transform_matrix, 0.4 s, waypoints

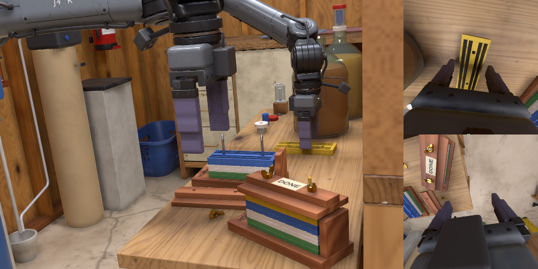R 262 -291 942, 0 0 -100, 0 -100 0, 94. L 306 288 753, -1 0 -100, -7 -100 0, 72. Base. Camera 495 -854 1111, -38 89 -27, 93 36 -10
right matrix: 1.000 0.000 0.000 0.262 0.000 -1.000 0.000 -0.291 0.000 0.000 -1.000 0.942; gripper: 0.094
left matrix: 0.998 -0.070 -0.009 0.306 -0.070 -0.998 0.000 0.288 -0.009 0.000 -1.000 0.753; gripper: 0.072
base: 0.000 0.000 0.000

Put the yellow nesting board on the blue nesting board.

right matrix: 1.000 -0.001 0.000 0.262 -0.001 -1.000 0.001 -0.291 0.000 -0.001 -1.000 0.942
left matrix: 0.998 -0.070 -0.004 0.306 -0.070 -0.998 0.001 0.288 -0.004 -0.001 -1.000 0.737; gripper: 0.032
